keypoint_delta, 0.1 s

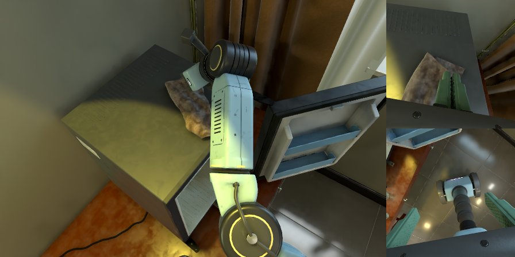R 442 475 244, 0 100 0, 99 0 17, 110. L -30 476 488, -40 71 58, 79 -5 61, 3. Camera 1785, -5 83 55, 100 6 0

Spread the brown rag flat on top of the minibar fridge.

R500500500 L484487494509501504502503499
